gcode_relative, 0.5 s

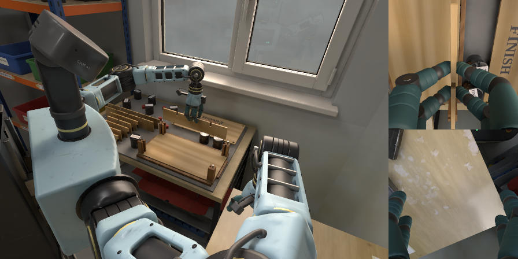R 364 -304 206, 0 0 -100, 0 100 0, 112, tips 19 -66 131, 19 66 131, -19 66 131, -19 -66 131. L 545 235 170, 0 0 -100, 87 50 0, 0, tips 19 8 130, 19 -7 131, -19 -7 131, -19 8 130. Base. Camera 35 -483 700, 49 67 -56, 83 -55 6

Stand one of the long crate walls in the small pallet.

T2 G91 G1 X0.0 Y-0.6 Z-13.7 A0.6 B1.6 C0.0 S0.0
